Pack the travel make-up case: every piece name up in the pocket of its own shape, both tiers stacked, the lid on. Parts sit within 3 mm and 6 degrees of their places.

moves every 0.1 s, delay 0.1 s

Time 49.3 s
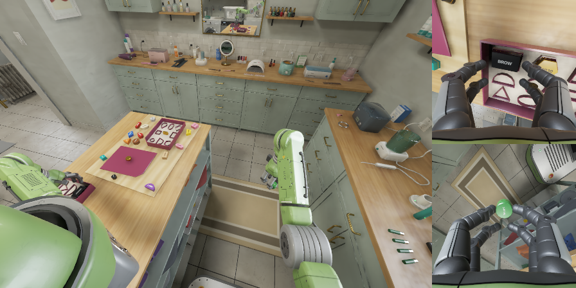C546 R565663350501600500421500439025t518480646i518521646m482514645r482486645e558623276 L335673344503597522484522404061t519538647i518461647m482462647r482538647e399617290 E515545

L517486500499518504500
L526494501498529506500
L533497502498538508500
L538499503498544508500
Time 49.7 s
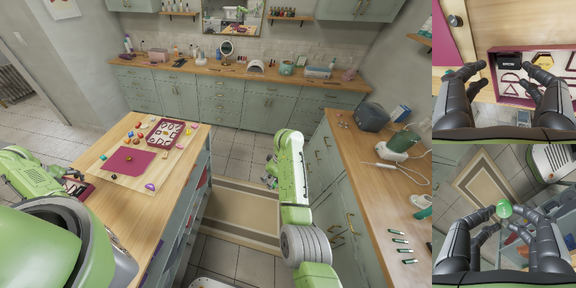C546 R565663350501600500421500439025t518480646i518521646m482514645r482486645e559623276 L341667345502598520460520411061t519538647i518461647m482462647r482538647e403620291 E515545

L542499503498547508500
L543499503498549508500
L543499503498549508500
L543499504498549507500
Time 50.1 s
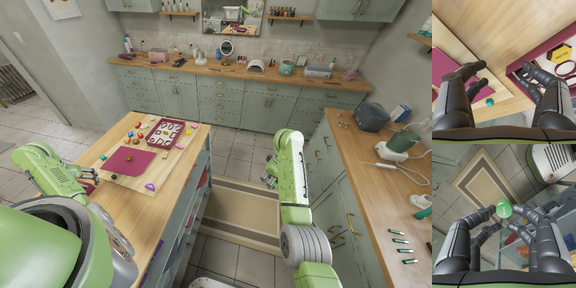C546 R565663350501600500421500439025t518480646i518521646m482514645r482486645e558623276 L357666346502599516412509453061t519538647i518461647m482462647r482538647e413628290 E515545

L543500503497549507500
L542499503497549506500
L543499503497549505500
L543499504497550505500
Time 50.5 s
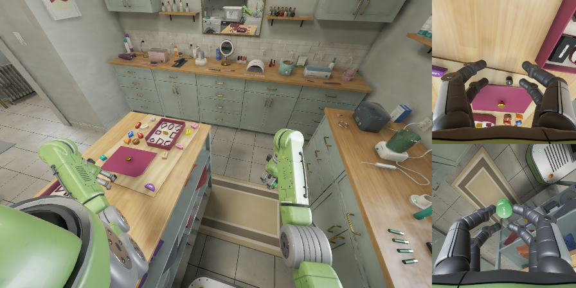C546 R564663350501600500421500439025t518480646i518521646m482514645r482486645e558623276 L374666348501599512402499520061t519538647i518461647m482462647r482538647e424631289 E515545

L543500503497550505500
L542500503497550504500
L543499503497549503500
L542499503497549502500
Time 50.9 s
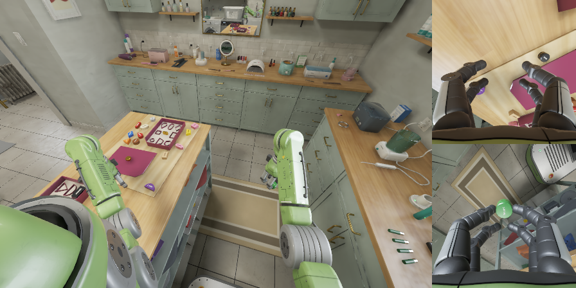C546 R564663350501600500421500439025t518480646i518521646m482514645r482486645e558623276 L391667350500600507439495579061t519538647i518461647m482462647r482538647e434631287 E515545

L542499503497549502500
L541499503498546501500
L540499503498542501500
L534499502498534500500
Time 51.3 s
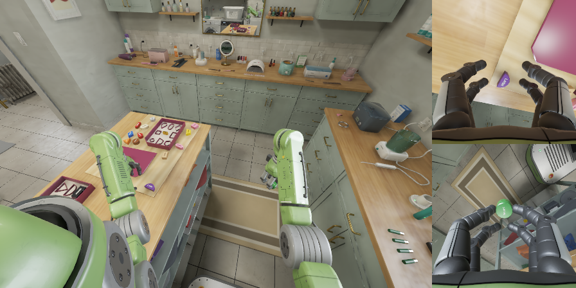C546 R564663350501600500421500439025t518480646i518521646m482514645r482486645e558623276 L408666352500600502502498600061t519538647i518461647m482462647r482538647e442628285 E515545

L527500502498525500500
L518503501499514500500
L511506500500506500500
L505505499
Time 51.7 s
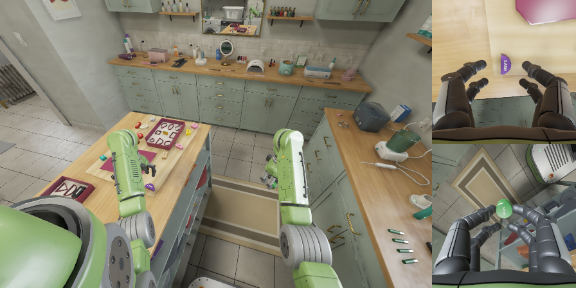C546 R564663350501600500421500439025t518480646i518521646m482514645r482486645e558623276 L419667353499600500539500592061t519538647i518461647m482462647r482538647e446627284 E515545

L501503499500500499500
L500501499
hold
hold
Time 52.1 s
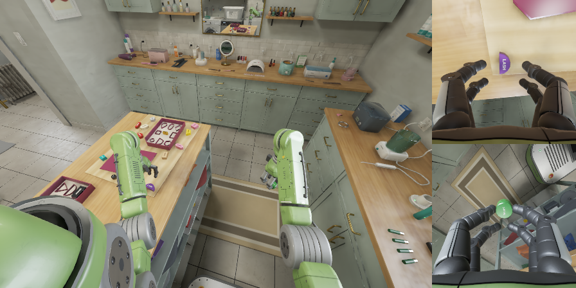C546 R564663350501600500421500439025t518480646i518521646m482514645r482486645e558623276 L420669353500600500541500591061t519538647i518461647m482462647r482538647e447628284 E515545

hold
L500505498t500494500i500506500m500506500r500494500
L500511498t500489500i500511500m500511500r500489500
L500514498501500501500t500488500i500512500m500512500r500488500
L500514499t500498499i500504499m500503499r500496499
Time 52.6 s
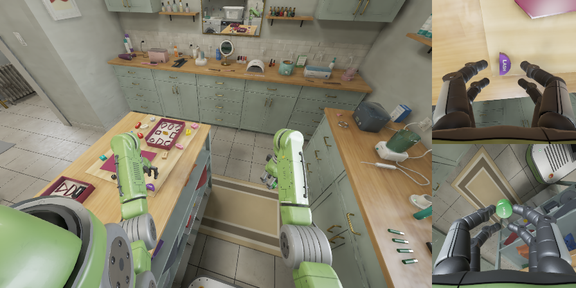C546 R564663350501600500421500439025t518480646i518521646m482514645r482486645e558623276 L420671353500600500541500591051t519533647i518466647m482466647r482534647e447629284 E515545

L500514499t500495499i500508498m500508498r500491498
L500512499t500497500i500504500m500504500r500496500
L500510499t500496499i500505499m500505499r500495499
L501508499t500500501i500500501m500499501r500500501
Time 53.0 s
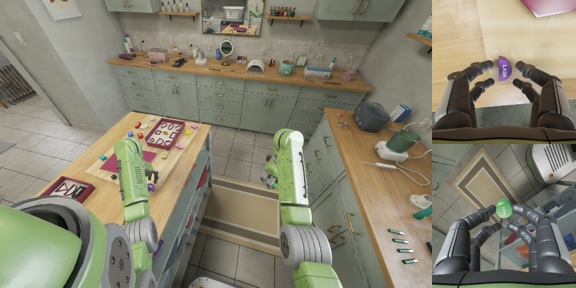C546 R564663350501600500421500439025t518480646i518521646m482514645r482486645e558623276 L420677353499600500541500591035t519526646i518475646m482475646r482524646e447632282 E515545

L501505499500500500500t500499500i500502500m500502500r500498500
L501504499t500496500i500506499m500505499r500494499
L500502499t500499500i500502500m500501500r500499500
L500501498i500498500m500498500r500502500
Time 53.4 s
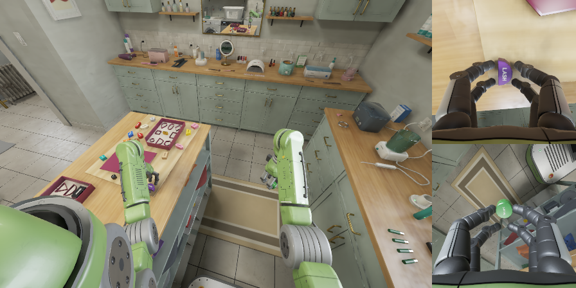C546 R564663350501600500421500439025t518480646i518521646m482514645r482486645e558623276 L420680353500600500540500591030t519524646i518477646m482477646r482522646e447634282 E515545

Lm500497501r500504501
hold
L501499499
hold
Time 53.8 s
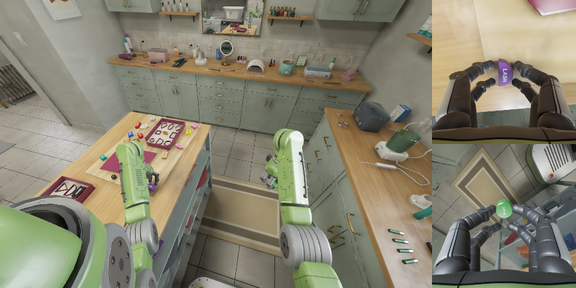C546 R564663350501600500421500439025t518480646i518521646m482514645r482486645e558623276 L420681353500600500540500591032t519524646i518476646m482476646r482524647e447634282 E515545

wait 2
Lt500496500i500505500m500504500r500495500
Li500510500
Lt500495500i500506500m500505500r500495500
Lt500496500i500504500m500505500r500495500
Lt500496500i500503500m500504500r500495500
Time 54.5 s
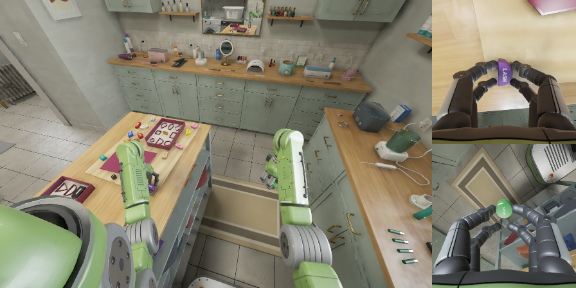C546 R564663350501600500421500439025t518480646i518521646m482514645r482486645e558623276 L420681353500600500540500591021t519520646i518482646m482479646r482519647e448634282 E515545

Lt500496500m500504500
Lt500498499i500504499m500504499r500495498
Lt500497498i500506497m500506497r500493497
L500496499
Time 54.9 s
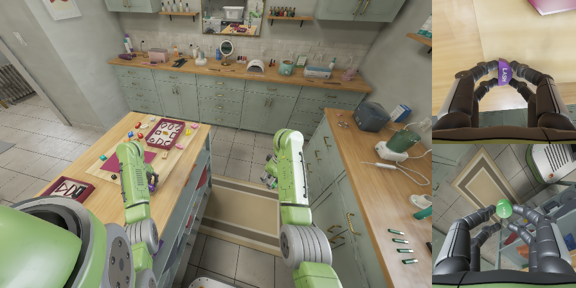C546 R564663350501600500421500439025t518480646i518521646m482514645r482486645e558623276 L420681353500600500540500591018t519517646i518483647m482482647r482517647e447634282 E515545

L500490499m500506498r500494498
L501479499i500505499
L501469499m500505499
L505464499500499500500
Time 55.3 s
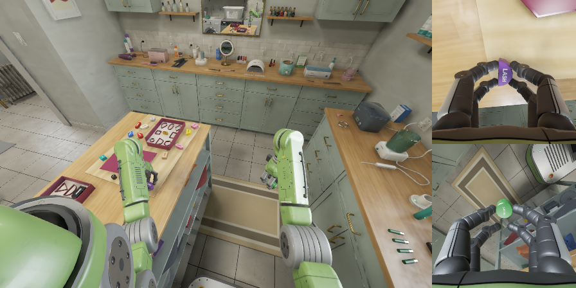C546 R564663350501600500421500439025t518480646i518521646m482514645r482486645e558623276 L420675353500600500540500591017t519517646i518484646m482482646r482516646e447632282 E515545

L512466500500497500500
L525474501500493500500
L539486503500490500500
L553495504499486500500
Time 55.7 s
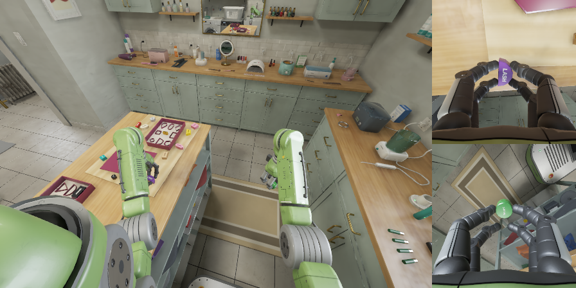C546 R564663350501600500421500439025t518480646i518521646m482514645r482486645e558623276 L427663354499600501534500594017t519517646i518484646m482482646r482516646e449626284 E515545

L564498506500484499500
L571499506500482499500
L573499506500482499500
L574499506500481499500
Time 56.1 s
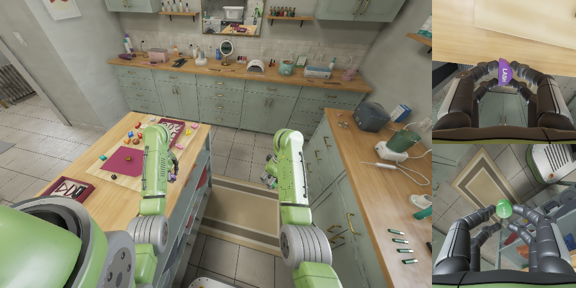C546 R564663350501600500421500439025t518480646i518521646m482514645r482486645e558623276 L453663357499600500512500599017t519517646i518484646m482482646r482516646e456627284 E515545

L573499506500481499500
L571499506500482499500
L570499506500484499500
L562499505500487499500
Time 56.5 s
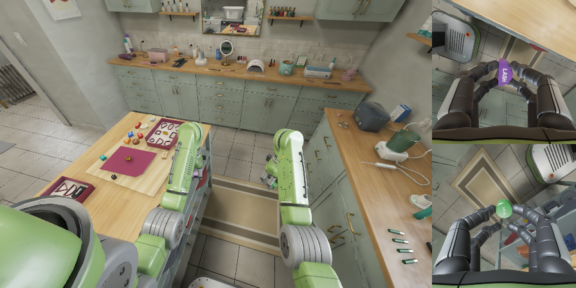C546 R564663350501600500421500439025t518480646i518521646m482514645r482486645e558623276 L482663360499600500486500599017t519517646i518484646m482482646r482516646e465628289 E515545

L551499504501490499500
L536499502501493499500
L521499501
L509499500500499499500
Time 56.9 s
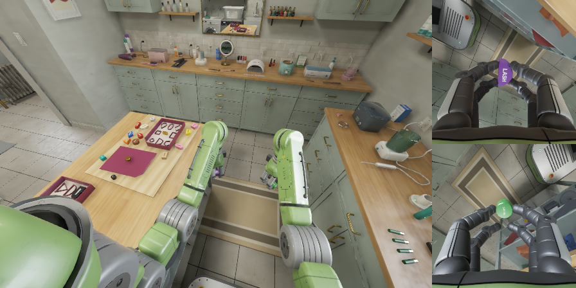C546 R564663350501600500421500439025t518480646i518521646m482514645r482486645e557623276 L501663361499600500473500596017t519517646i518484646m482482646r482516646e474628294 E515545

hold
hold
hold
hold
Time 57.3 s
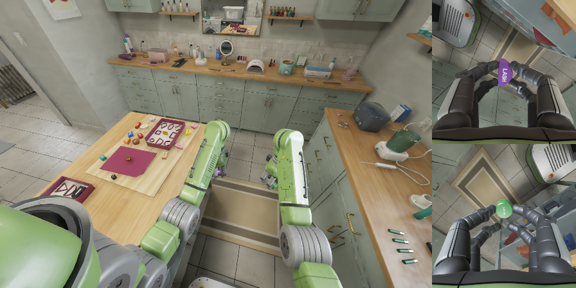C546 R564663350501600500421500439025t518480646i518521646m482514645r482486645e558623276 L503663362500600500473500596017t519517646i518484646m482482646r482516646e475628295 E515545

hold
hold
L499499499
L498499499
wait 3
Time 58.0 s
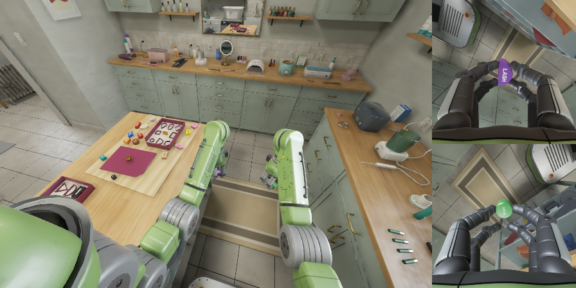C546 R564663350501600500421500439025t518480646i518521646m482514645r482486645e557623276 L502663362500600500473500596017t519517646i518484646m482482646r482516646e475628295 E515545

B499500498
B496500493
B491501485
B485502477
B480502469
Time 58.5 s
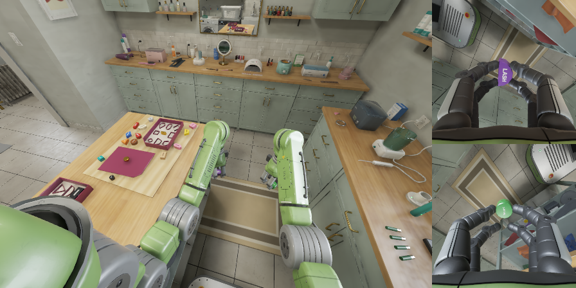C546 R564663349501600500421500439025t518480646i518521646m482514645r482486645e557623275 L502663361500600500473500596017t519517646i518484646m482482646r482516646e475628294 E515545

B475502461
B471503454
B466505447
B463506440
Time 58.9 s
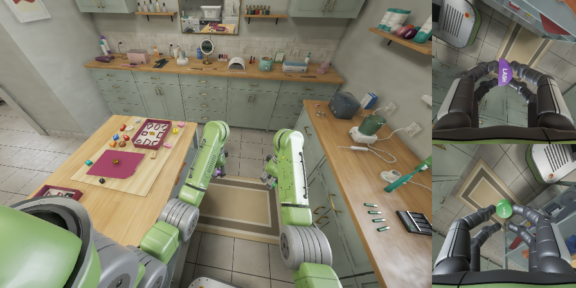C546 R564663350501600500421500439025t518480646i518521646m482514645r482486645e557623275 L502663361500600500473500596017t519517646i518484646m482482646r482516646e475628294 E515545

B459506434
B456506429
B453507425
B450508420
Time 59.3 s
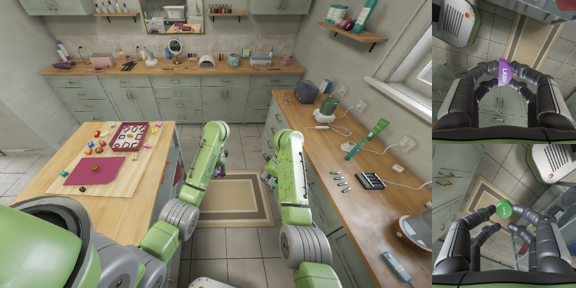C546 R564663350500600500421500439025t518480646i518521646m482514645r482486645e557623275 L502663361500600500473500596017t519517646i518484646m482482646r482516646e475628294 E515545

B448508417
B446508414
B445509412
B445509412
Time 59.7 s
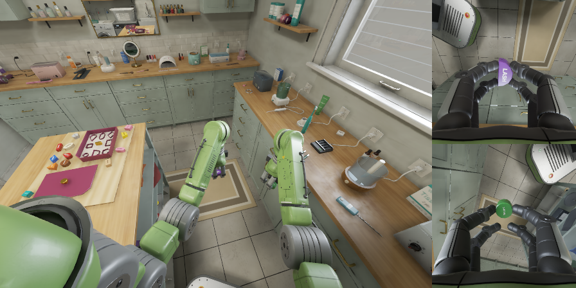C546 R564663350500600500421500439025t518480646i518521646m482514645r482486645e557623276 L502663362500600500473500596017t519517646i518484646m482482646r482516646e474628295 E515545

B445509412
B445509412
B446509413
B448508416
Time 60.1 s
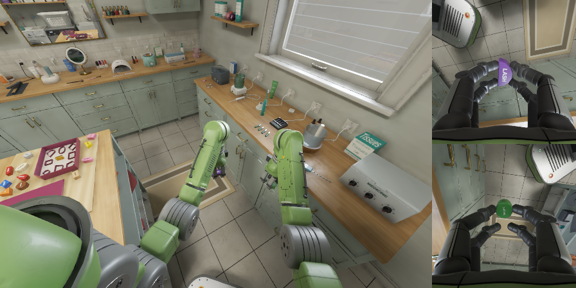C546 R564663350500600500421500439025t518480646i518521646m482514645r482486645e557623276 L502663362500600500473500596017t519517646i518484646m482482646r482516646e474628295 E515545

B449508418
B451508422
B453507425
B457506431
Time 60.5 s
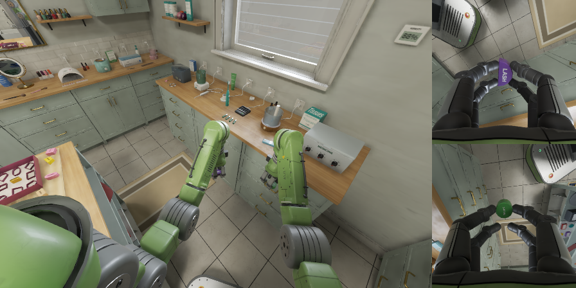C546 R564663350500600500421500439025t518480646i518521646m482514645r482486645e557623277 L502663362500600500473500596017t519517646i518484646m482482646r482516646e474628295 E515545

B460505436
B464505443
B468504449
B473504456
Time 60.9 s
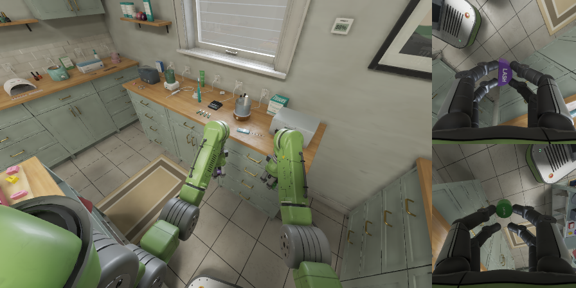C546 R564663350500600500421500439025t518480646i518521646m482514645r482486645e557623277 L502663362500600500473500596017t519517646i518484646m482482646r482516646e475628296 E515545

B478503464
B482502472
Lt500498500i500506498m500506498r500495498 B487501480
B492501488
